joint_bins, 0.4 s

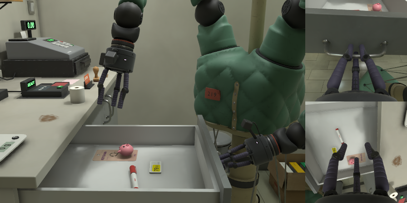R joints -9 22 47 72 137 -28 -28, 614 -73 237, 34 6 -94, 89 -34 30, 52. L joints 52 51 47 95 101 56 -4, 366 127 35, 65 -66 -37, -49 -74 47, 18. Torso joints 329. Camera 1073 583 466, -66 -70 -28, -73 69 -1

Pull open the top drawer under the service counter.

106 127 161 115 88 117 205 129 128 128 128 128 128 128 128 139 128
